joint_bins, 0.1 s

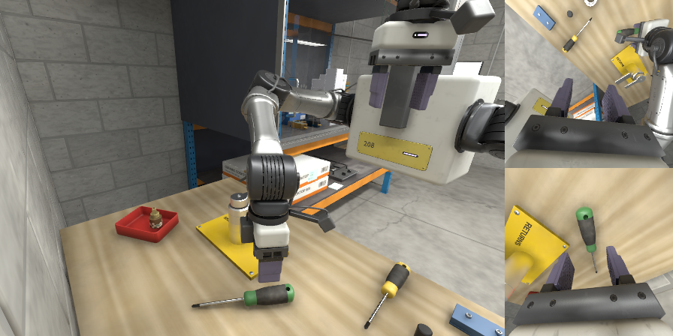R joints 101 -2 -119 66 -66 69 87, 584 63 102, 0 0 -100, 44 90 0, 55. L joints 119 39 -84 112 121 -103 -57, 401 144 396, 0 -2 -100, 71 -71 1, 50. Torso joints 324. Base. Camera 804 343 426, -52 -78 -36, -84 55 2

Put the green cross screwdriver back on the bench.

131 129 131 129 129 132 128 148 128 128 128 128 128 128 128 137 128 128 128 128
